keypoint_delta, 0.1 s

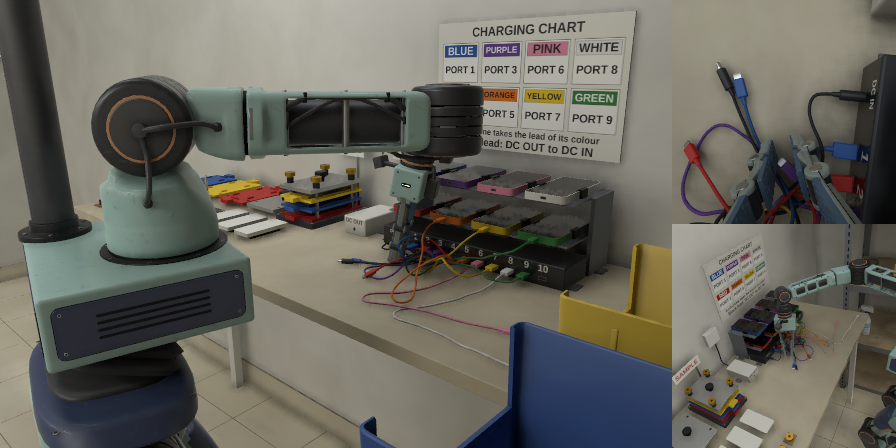R 114 393 1119, -19 98 8, 39 0 92, 19. Base. Camera 417, -1 28 96, 100 3 0

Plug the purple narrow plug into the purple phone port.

R501501499500500501500500501 B500500500
